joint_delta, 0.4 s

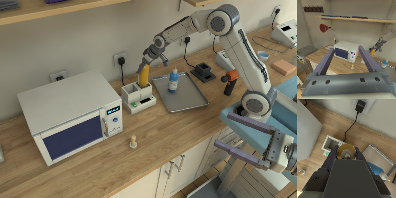R joints 71 37 96 0 21 0, 463 -728 213, 14 -42 -90, -95 -32 0, 52. L joints -11 -2 132 111 61 55, 643 -89 513, 40 -91 -7, -90 -41 16, 80. Torso joints 871. Camera 1011 72 937, -43 -57 -70, -83 56 6

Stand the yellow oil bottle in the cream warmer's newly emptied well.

R500558514501429498495
